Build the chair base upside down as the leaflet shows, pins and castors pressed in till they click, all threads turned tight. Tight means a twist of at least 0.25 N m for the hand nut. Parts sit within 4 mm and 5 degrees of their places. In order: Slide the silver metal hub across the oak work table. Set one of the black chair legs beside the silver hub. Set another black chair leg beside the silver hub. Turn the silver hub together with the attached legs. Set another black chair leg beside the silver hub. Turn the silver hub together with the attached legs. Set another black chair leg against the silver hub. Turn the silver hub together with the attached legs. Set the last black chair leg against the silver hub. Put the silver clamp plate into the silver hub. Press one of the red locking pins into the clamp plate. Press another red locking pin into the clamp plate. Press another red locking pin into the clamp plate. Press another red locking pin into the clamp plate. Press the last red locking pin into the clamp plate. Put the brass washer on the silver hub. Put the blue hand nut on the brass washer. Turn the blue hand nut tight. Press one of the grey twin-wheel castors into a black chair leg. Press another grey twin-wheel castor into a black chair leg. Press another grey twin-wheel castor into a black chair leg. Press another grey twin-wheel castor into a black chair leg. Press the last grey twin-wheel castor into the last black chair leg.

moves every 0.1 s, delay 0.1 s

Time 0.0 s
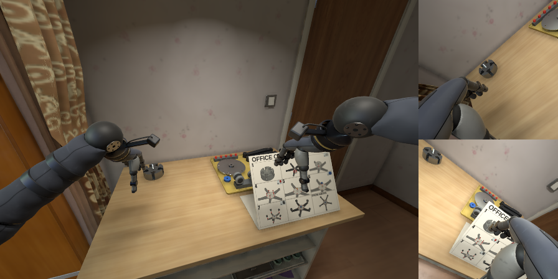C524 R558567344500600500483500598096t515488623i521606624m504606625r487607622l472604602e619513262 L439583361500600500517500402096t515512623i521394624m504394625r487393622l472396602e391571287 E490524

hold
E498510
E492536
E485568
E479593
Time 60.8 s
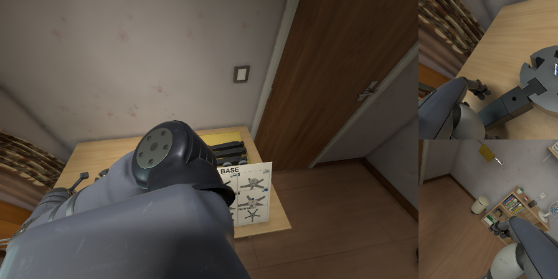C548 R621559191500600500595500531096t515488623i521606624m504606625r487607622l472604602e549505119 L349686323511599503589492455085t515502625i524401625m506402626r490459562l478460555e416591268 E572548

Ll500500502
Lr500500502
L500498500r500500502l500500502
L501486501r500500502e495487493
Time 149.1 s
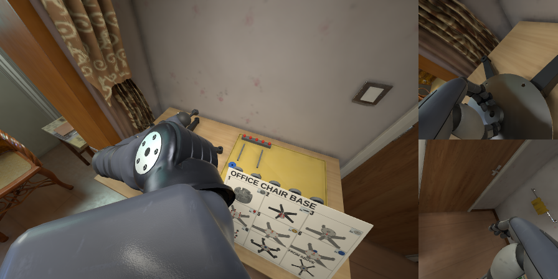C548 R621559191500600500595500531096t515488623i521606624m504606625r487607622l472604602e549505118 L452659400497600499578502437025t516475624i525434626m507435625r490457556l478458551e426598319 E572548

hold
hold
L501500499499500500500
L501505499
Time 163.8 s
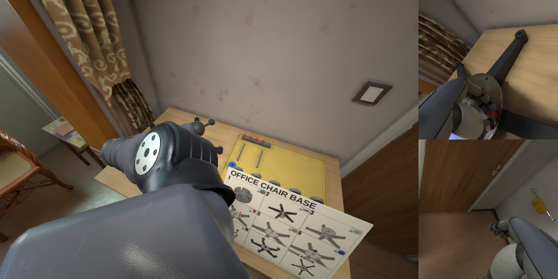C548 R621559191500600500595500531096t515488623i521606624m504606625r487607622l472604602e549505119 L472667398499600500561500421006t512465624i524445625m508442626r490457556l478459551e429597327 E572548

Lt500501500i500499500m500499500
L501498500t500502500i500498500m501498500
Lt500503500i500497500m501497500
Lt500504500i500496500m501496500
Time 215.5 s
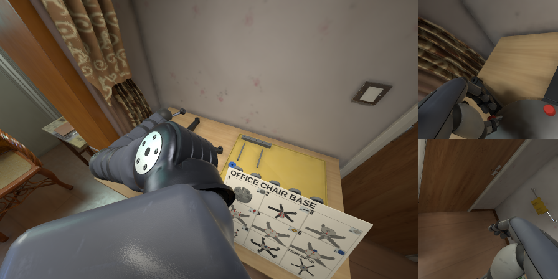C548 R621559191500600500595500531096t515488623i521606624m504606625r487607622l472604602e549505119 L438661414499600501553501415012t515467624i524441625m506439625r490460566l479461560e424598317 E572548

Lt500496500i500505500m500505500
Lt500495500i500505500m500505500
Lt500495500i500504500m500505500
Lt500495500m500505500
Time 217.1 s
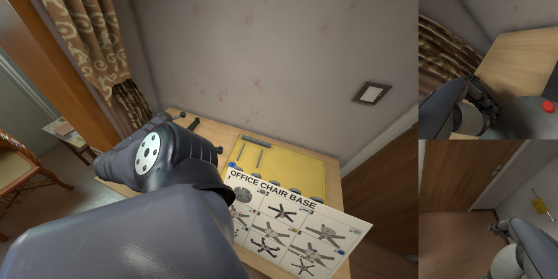C548 R621559191500600500595500531096t515488623i521606624m504606625r487607622l472604602e549505119 L437666414499600501553501415000t515457623i524449626m505450625r490460558l479460553e426601317 E572548

Lt501493498i499504498m500503499r500499501
L500498500t501491498i498505498
Lt501490497i498506497m500504498
L500500500t501489496m501505497
L500496500t501489496i498507497r500500501l500500501
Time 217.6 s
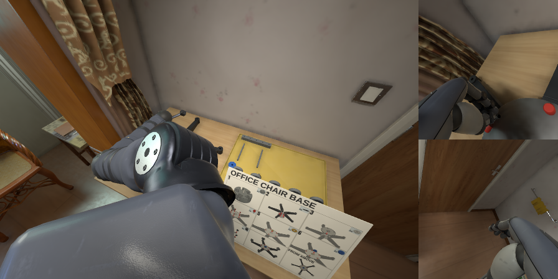C548 R621559191500600500595500531096t515488623i521606624m504606625r487607622l472604602e549505119 L438664414499600501553501415000t515455623i524449626m505450625r490458560l478460554e425600317 E572548

L500487500t501488495i497508497m500506497
L500481500t500496498i499504498m499502499r500499497l500499498
L500478500t500500499i499502499m499500500r500499497e499500498
L500483500r500500499l501500499e502504497
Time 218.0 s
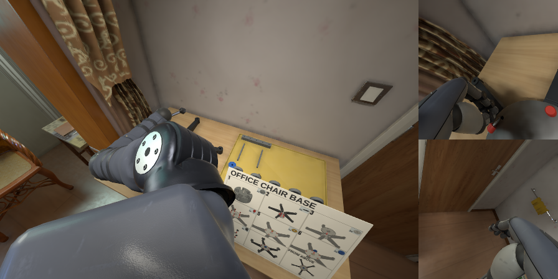C548 R621559191500600500595500531096t515488623i521606624m504606625r487607622l472604602e549505119 L437658414499600501553501415000t516455623i524449625m506450625r490458559l478459553e424598316 E572548

L500492500t500500499i499502500e502504498
Lt500499500r500501502l501501502
Lm499500500
Ll500500501
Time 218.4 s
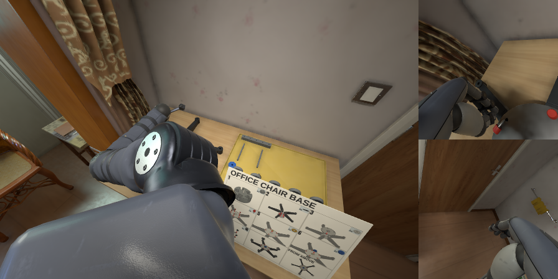C548 R621559191500600500595500531096t515488623i521606624m504606625r487607622l472604602e549505119 L437655414499600501553501415000t516457623i524449626m506450625r490458559l479460553e425599316 E572548

Lt500501500i500499500
Lt500512503i502487503m500506493r500500501
Lt500528504i498465503m500512475r500500502l500500501
Lt498541502i495457500m500508459r500502503l500500502
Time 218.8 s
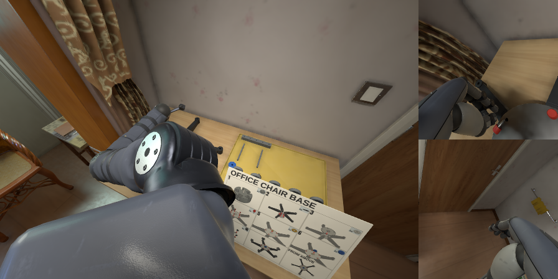C548 R621559191500600500595500531096t515488623i521606624m504606625r487607622l472604602e549505119 L437655414499600501553501415000t516463625i525441628m505454620r490459560l479460554e425599316 E572548

Lt501539498i493464496m501500462r500502504
Lt501528497i495478496l500500502
Li495487496r500500502
Lt499509498m500499496r500499502l500500502
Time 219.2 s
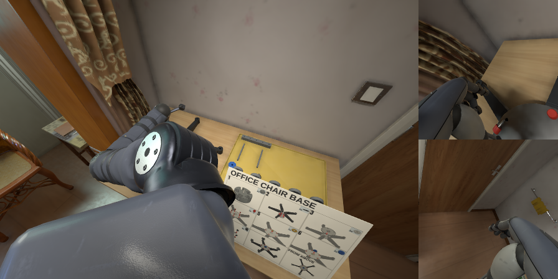C548 R621559191500600500595500531096t515488623i521606624m504606625r487607622l472604602e549505119 L437655414499600501553501415063t516506625i519400626m506457578r490461564l478460557e425599316 E572548

Lm500499497
hold
L497500496503498495500t499489501i499508502l501501501
L491500489509493486500t500489501i500511501
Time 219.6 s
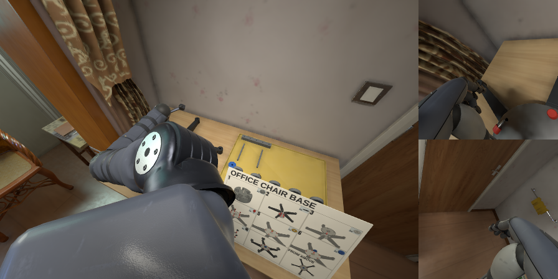C548 R621559191500600500595500531096t515488623i521606624m504606625r487607622l472604602e549505119 L437655414500600501553501415071t515512623i516395624m506456575r490460566l478460558e425599316 E572548

L486500483514490480500t500488501i500511501
L485500482516489479500t500489500i500511500
L487501483517489479500t500488500i500512500
L488503484518489480500t500488500i500512500
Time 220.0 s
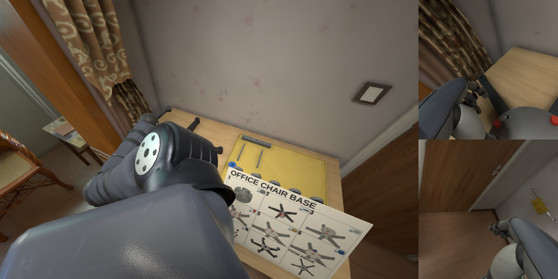C548 R621559191500600500595500531096t515488623i521606624m504606625r487607622l472604602e549505119 L433654409526594523565501424047t515496625i515410625m506456574r490460566l479461559e425606301 E572548

L489506485519489480500t500489500i500512500
L490509485520489481500t500490500i500512500
L491513487518490485500t500491500i500512500
L493518490513493489500t500491500i500505500
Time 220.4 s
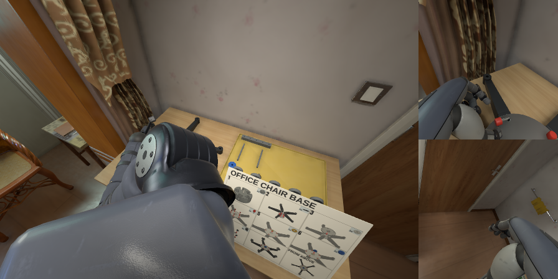C548 R621559191500600500595500531096t515488623i521606624m504606625r487607622l472604602e549505119 L429657403544573552576500435026t515482625i515426626m506456574r490460566l479461559e432614283 E572548

L496516495507496494500t500498500i500504500
L499509498503498498500t500497500
L500503500t500497499i500506499
Lt501486497i501515496m500500497r500500498l500500498
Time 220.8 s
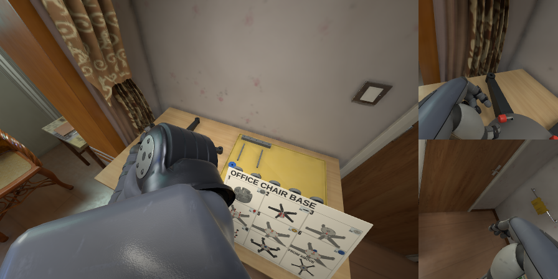C548 R621559191500600500595500531096t515488623i521606624m504606625r487607622l472604602e549505118 L428662401546564561580500440017t515476624i516432625m506456574r490460566l479461559e437618279 E572548

Lt500495499i500505499m500500499r499500500l500500501
L502501502500501500500t500502501i499496501m500500501l500500501
L503504506500503500500m500500502r500500501
L504508509499504500500
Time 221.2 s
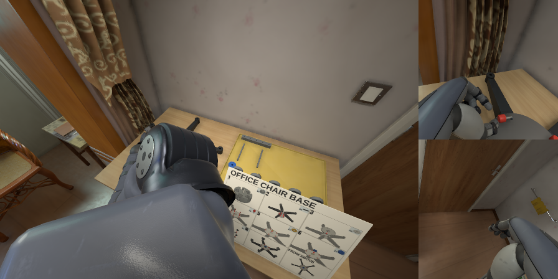C548 R621559191500600500595500531096t515488623i521606624m504606625r487607622l472604602e549505119 L429662403547564560578500438013t515473624i515434625m506456574r490460566l479461560e435617280 E572548

L505510510
L507510509
L508509509
L506508507
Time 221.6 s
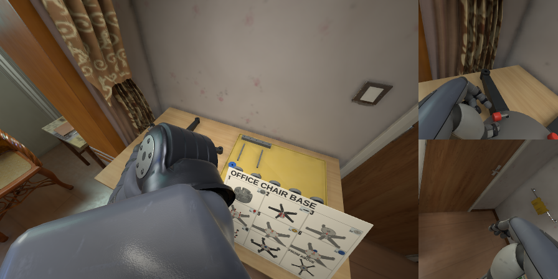C548 R621559191500600500595500531096t515488623i521606624m504606625r487607622l472604602e549505119 L431666406549565559577500436015t515475625i515432625m506456574r490460566l479461560e435617284 E572548

L505506505
L503504503
hold
hold
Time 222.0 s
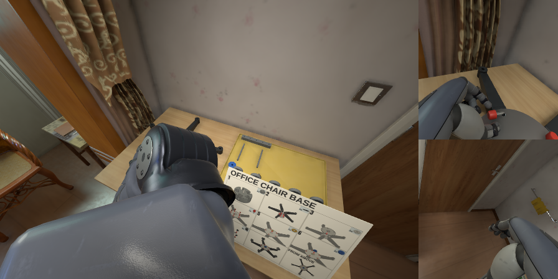C548 R621559191500600500595500531096t515488623i521606624m504606625r487607622l472604602e549505119 L433668408549565559577500436015t516475625i515432625m506456574r490460566l479461560e438619287 E572548

hold
Lt499494500i500505500
hold
Lt499494500i500505500
Lt499494500i500505500
Lt499494500i500505500
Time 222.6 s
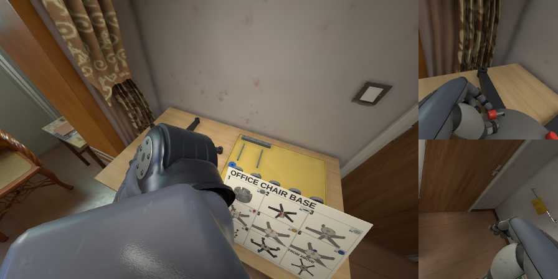C548 R621559191500600500595500531096t515488623i521606624m504606625r487607622l472604602e549505119 L433668408549565559577500436007t516469625i515437625m506456574r490460566l479461560e438619287 E572548

Lt500494499i501505500
Lt500496499i501504499
Lt500492497i501508497m500500498r500500498l500500498
Lm500500497r500500497
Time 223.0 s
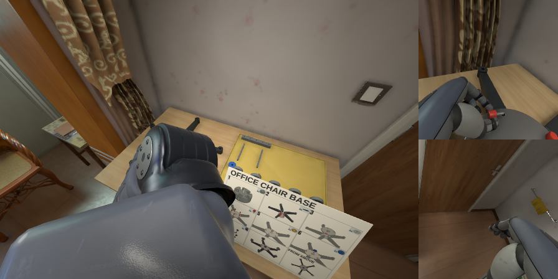C548 R621559191500600500595500531096t515488623i521606624m504606625r487607622l472604602e549505119 L433668408549565559577500436004t516467625i516439626m506456574r490460566l479461560e438619287 E572548

Lt500494498i501506498m500500497l501500497
L500493500m500500497r500500497
L499479500m500500497r500500497l501499498
L495473496497500502500t500493498m500500497r500500497l500500498
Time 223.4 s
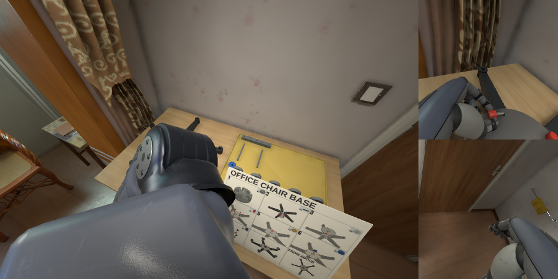C548 R621559191500600500595500531096t515488623i521606624m504606625r487607622l472604602e549505119 L433667408549565559577500436003t516467625i516440625m506456571r490460563l479461557e438619286 E572548

L489477488491499507500m500500497l500500498e493494491
L485484483486498511500t500491498i501507498m500500497r500499498l500500498e492493492
L484489482484498513500t501490497i501509497m500500497r500499498l500499498e490492496
L485494483484498513500t501489497i501510497m500500497r500499498l500499498e489491500
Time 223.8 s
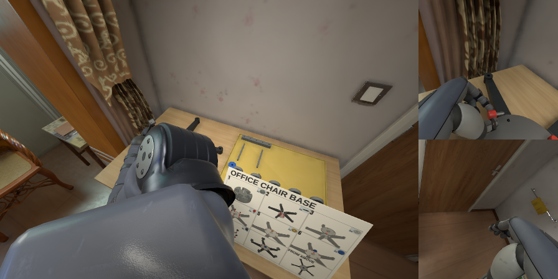C548 R621559191500600500595500531096t515488623i521606624m504606625r487607622l472604602e549505119 L428658403541575551578499438003t515466625i516440625m506456568r490460560l479460554e435617283 E572548

L485496485483498513500t501488496i501511496m500500497r499499498l500499498
L486497486483498513500t502487496i502513496r499499498
L487498486483498513500m500499498l500499499
L488498486483498512500r500499499l500499499
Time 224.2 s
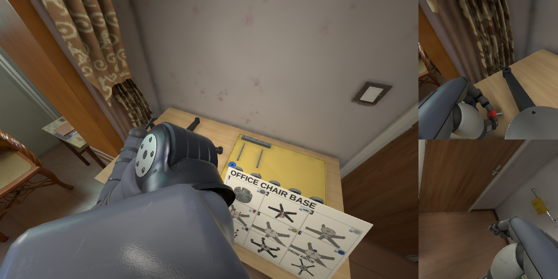C548 R621559191500600500595500531096t515488623i521606624m504606625r487607622l472604602e549505119 L421657396524592532580500440003t515466624i516440625m506456564r490459557l478459552e430613284 E572548

L488498487482498512500r500499499
L488499487482498512500
L487501487482498512500
L487501487482498512500t501488496i502511496r500499499
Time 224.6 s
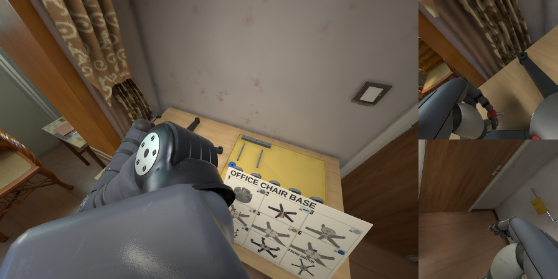C548 R621559191500600500595500531096t515488623i521606624m504606625r487607622l472604602e549505119 L415656389506600508582500443003t516466624i516440626m506455563r490458556l478458551e426608290 E572548

L488501487482498512500t501487496i502512496
L487501487482497512500t501489496i502511496
L486502486482497511500t501491497i501509497
L486503486482498511500t501489497i501511497
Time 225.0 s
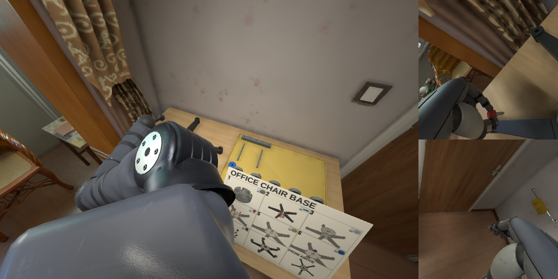C548 R621559191500600500595500531096t515488623i521606624m504606625r487607622l472604602e549505119 L409657382488598482584500446003t516466624i516440625m506455563r490457556l478458551e423604297 E572548

L485504485482498511500t501490497i501509497e495489518
L485507484481498511500t501494498i501505498
L484511483481498511500m500501501r500501501l501501501
L487515486485498508500m500501502r500501502l501501502
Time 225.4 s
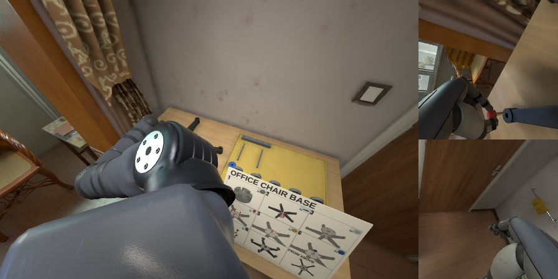C548 R621559191500600500595500531096t515488623i521606624m504606625r487607622l472604602e549505119 L402658374474586456586500449004t516466624i516440625m506455563r490457556l478458551e421600305 E572548

L492518491492499504500t501494499
L496515496
L499508498500500501500
hold
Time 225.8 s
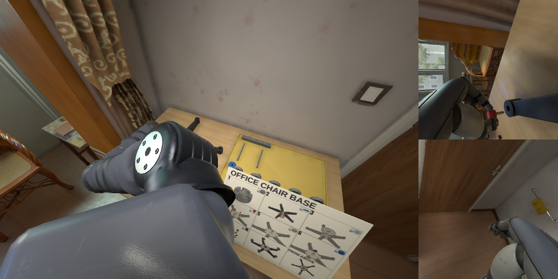C548 R621559191500600500595500531096t515488623i521606624m504606625r487607622l472604602e549505118 L398665370468577444587500450003t516466625i516440625m506456565r490458558l479459553e423601308 E572548

hold
hold
L499501504500501499500
L498503506499502498500
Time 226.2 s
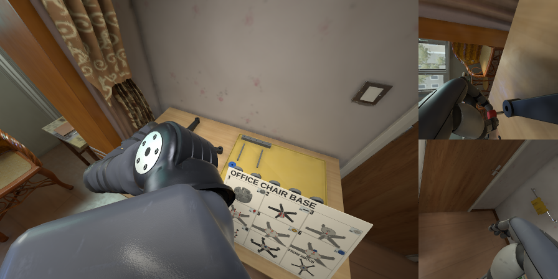C548 R621559191500600500595500531096t515488623i521606624m504606625r487607622l472604602e549505119 L398665370468577444587500450003t516466625i516440625m506456565r490458558l479459553e423601309 E572548

L499503504
L500503502
L500503501
L500504500
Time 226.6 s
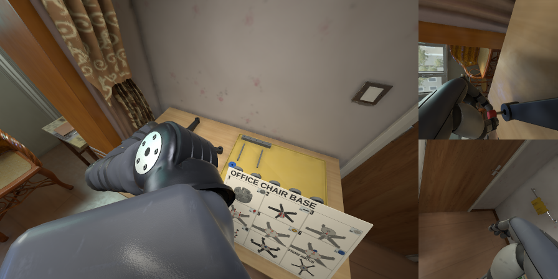C548 R621559191500600500595500531096t515488623i521606624m504606625r487607622l472604602e549505119 L397666371468576444586498449003t516466625i516440625m506456565r490458558l479459553e424601310 E572548

L500504500
L500504500
hold
L500501500
